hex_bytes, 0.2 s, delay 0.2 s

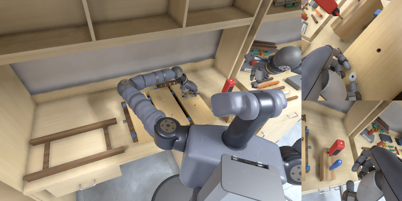R 445 489 571, 0 100 0, 28 0 96, 10, tips 18 29 106, 18 65 108, 6 43 74, -10 40 66, -22 39 59. L 256 795 790, 0 100 1, -100 0 -8, 14, tips 17 -27 106, 17 -68 107, 6 -43 74, -10 -41 65, -21 -39 59. Base. Camera 1624, 0 72 69, 100 -1 0

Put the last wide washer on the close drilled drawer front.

800800800800800800E558008008008008008008008008008008008008008008007E5806741800800800E7D7FB81A80F7FD7E880F8017FF83080080E8317F17F8828800800800
